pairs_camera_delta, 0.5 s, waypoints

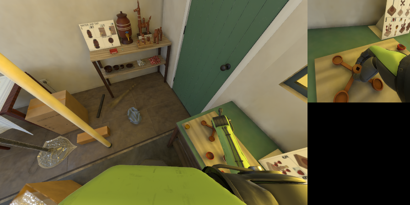R 456 185 739, -2 24 97, 90 43 -8, 28, tips 15 24 124, 24 66 125, 6 67 125, -10 40 63. Base. Camera 1584, 0 -56 -83

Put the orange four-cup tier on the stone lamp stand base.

position x=-38 y=-61 z=-16 rotation rx=-1.6 ry=-6.3 rz=-6.3 grip=-16 thumb thumb_x=+2 thumb_y=+22 thumb_z=-6 index index_x=-1 index_y=-10 index_z=-3 middle middle_x=-1 middle_y=-13 middle_z=-5 ring ring_x=+0 ring_y=+1 ring_z=-5 | base forward=+0 left=+0 turn_left=+0.0
